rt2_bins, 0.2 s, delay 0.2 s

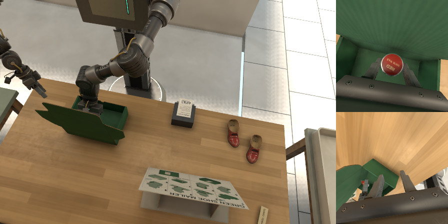R 495 -302 162, 17 36 -92, -71 -60 -37, 45. L 592 -41 93, 52 -3 -85, -6 -100 0, 57. Base. Camera 1002 375 1144, -47 -3 -88, -16 99 5

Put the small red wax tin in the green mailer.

0 128 128 128 128 128 128 152 128 128 112 128 128 128 145 128 128 128
